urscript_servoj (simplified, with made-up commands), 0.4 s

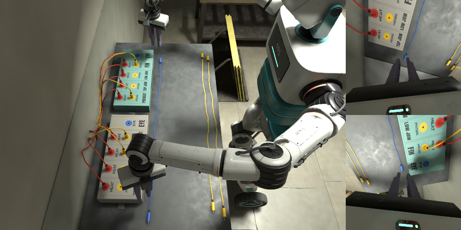R joints 108 29 -123 59 -68 83 -45, 587 -303 140, -4 -11 -99, 93 -36 0, 21. L joints 110 42 -123 62 -77 79 -50, 586 425 141, 5 15 -99, -91 -41 -11, 21. Torso joints 385. Base. Camera 490 661 971, 1 -55 -83, -100 -3 1
right: servoj([1.8880, 0.5021, -2.1459, 1.0346, -1.1934, 1.4551, -0.7885])
right: rq_move(213)
left: servoj([1.9140, 0.7408, -2.1496, 1.0877, -1.3478, 1.3856, -0.8758])
left: rq_move(213)
set_torso([0.385])
set_base([0.000, 0.000, 0.0000])

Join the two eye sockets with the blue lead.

right: servoj([1.8232, 0.4017, -2.1834, 1.0793, -1.3845, 1.5013, -0.8036])
left: servoj([1.8474, 0.7303, -2.1632, 1.1894, -1.6030, 1.3915, -0.9038])
